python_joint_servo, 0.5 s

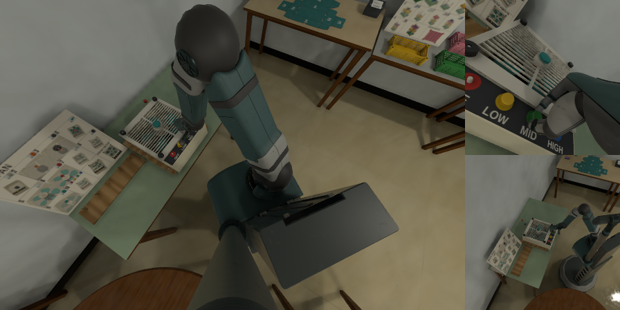R joints -29 29 135 -21 0, 443 232 871, 0 0 -100, 87 49 1, 8, tips 16 28 124, 17 58 127, 7 44 70. Torso joints 647. Base. Camera -8 152 1573, 34 -13 -93, -37 -93 0
arm.servo_j([-0.510, 0.509, 2.349, -0.368, 0.002])
arm.gripper.move(0.008)
arm.move_thumb(0.016, 0.028, 0.124)
arm.move_index(0.017, 0.058, 0.127)
arm.move_middle(0.007, 0.044, 0.070)
torso.move(0.647)
base.move(0.000, 0.000, 0.000)

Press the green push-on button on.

arm.servo_j([-0.510, 0.500, 2.353, -0.358, 0.002])
arm.gripper.move(0.000)
arm.move_thumb(0.017, 0.038, 0.121)
arm.move_index(0.018, 0.045, 0.122)
arm.move_middle(0.007, 0.044, 0.065)
